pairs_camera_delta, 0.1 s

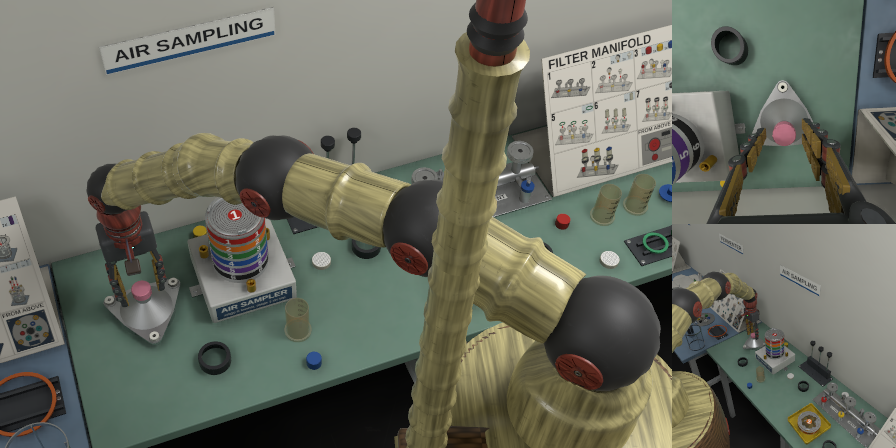R -363 116 1710, 0 62 78, -94 27 -22, 58. Base. Camera 1500, 1 -62 -78

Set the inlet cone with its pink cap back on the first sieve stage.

position x=-1 y=+2 z=+4 rotation rx=+0.1 ry=-0.2 rz=+0.1 | base forward=+0 left=+0 turn_left=+0.0
